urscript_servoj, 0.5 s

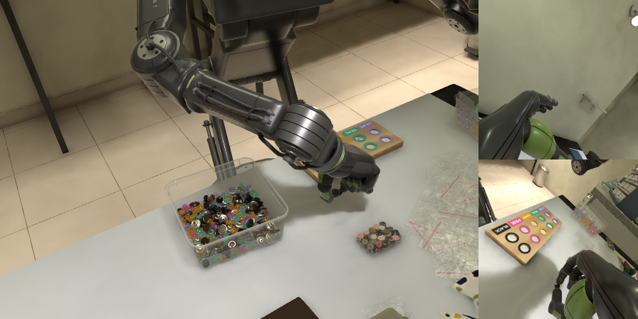R joints 68 15 -70 54 100 -80 -78, 530 -34 33, -1 -1 -100, -34 94 -1, 2, tips 18 34 106, 19 57 108, 6 45 66, -10 41 59, -22 40 53. L joints 38 39 -16 120 46 -44 89, 544 133 389, 38 -92 -11, -91 -35 -22, 96, tips 15 12 123, 21 -106 124, 4 -106 125, -13 -107 122, -28 -104 102. Torso joints 342. Camera 1066 -311 602, -77 15 -62, 26 96 -9
servoj([1.1821, 0.2549, -1.2187, 0.9346, 1.7526, -1.3922, -1.3686]) # right
rq_move(251) # right
set_thumb([0.018, 0.034, 0.106]) # right
set_index([0.019, 0.057, 0.108]) # right
set_middle([0.006, 0.045, 0.066]) # right
set_ring([-0.010, 0.041, 0.059]) # right
set_little([-0.022, 0.040, 0.053]) # right
servoj([0.6675, 0.6737, -0.2732, 2.0943, 0.8074, -0.7707, 1.5490]) # left
rq_move(0) # left
set_thumb([0.015, 0.012, 0.123]) # left
set_index([0.021, -0.106, 0.124]) # left
set_middle([0.004, -0.106, 0.125]) # left
set_ring([-0.013, -0.107, 0.122]) # left
set_little([-0.028, -0.104, 0.102]) # left
set_torso([0.342])

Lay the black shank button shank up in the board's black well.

servoj([1.0364, 0.4931, -1.1907, 1.3793, 1.6887, -1.0991, -0.7159]) # right
rq_move(255) # right
set_thumb([0.017, 0.037, 0.105]) # right
set_index([0.019, 0.054, 0.106]) # right
set_middle([0.006, 0.044, 0.067]) # right
set_ring([-0.010, 0.041, 0.060]) # right
set_little([-0.022, 0.041, 0.054]) # right
